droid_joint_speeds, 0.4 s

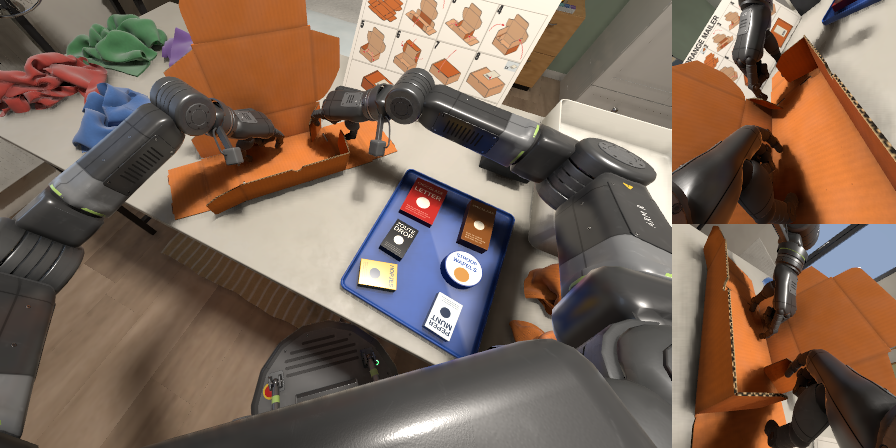R joints 78 47 -73 95 72 -36 -19, 621 -132 825, 42 7 -90, 44 86 28, 45, tips 15 6 121, 15 87 122, 6 44 74, -10 40 66, -21 39 60. L joints 73 26 -63 85 64 -61 -17, 607 46 793, 20 6 -98, -44 90 -4, 40, tips 11 -11 118, 15 -89 122, 6 -44 75, -10 -40 66, -21 -39 60. Torso joints 182. Base. Camera 141 -17 1245, 46 -14 -88, -22 -97 4

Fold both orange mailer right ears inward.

[0.03, -0.25, -0.01, -0.26, -0.02, -0.01, -0.03, 0.53, 0.000, 0.000, 0.000, 0.003, 0.003, 0.000, 0.000, 0.000, 0.000, 0.000, 0.000, 0.000, 0.000, 0.000, 0.000, 0.00, 0.00, 0.00, 0.00, 0.00, 0.00, 0.00, 0.55, 0.000, 0.000, 0.000, -0.003, 0.001, 0.001, 0.000, 0.000, 0.000, 0.000, 0.000, 0.000, 0.000, 0.000, 0.000, 0.000, 0.000, 0.000, 0.000]
